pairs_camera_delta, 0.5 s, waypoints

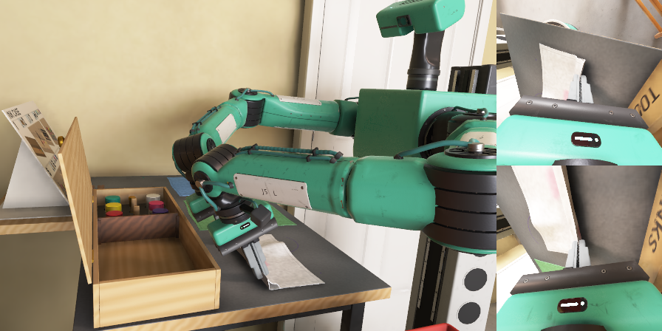R -41 157 869, 34 88 33, -87 42 -24, 2. L 22 192 714, 33 88 33, -87 42 -25, 2. Base. Camera 351, 6 -98 -20

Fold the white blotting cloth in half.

R: position x=-10 y=-1 z=-4 rotation rx=+0.5 ry=+0.1 rz=-0.2 grip=-2 | L: position x=-9 y=-2 z=-5 rotation rx=+0.1 ry=-0.5 rz=-0.1 grip=-2 | base forward=+0 left=+0 turn_left=+0.0
